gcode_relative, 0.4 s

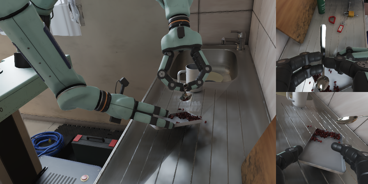R 693 -31 54, 68 49 -55, 72 -60 35, 86, tips 0 -59 176, 15 31 176, -15 67 177. L 789 -49 168, 18 -55 -81, -97 -25 -4, 0, tips 0 14 159, 15 -9 160, -15 -8 160. Camera 865 -605 469, -32 82 -47, 94 31 -11

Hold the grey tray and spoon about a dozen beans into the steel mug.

T1 G91 G1 X0.0 Y0.0 Z0.0 A0.0 B0.0 C0.0 S70.6
T2 G91 G1 X0.0 Y0.0 Z0.0 A0.0 B0.0 C0.0 S0.5
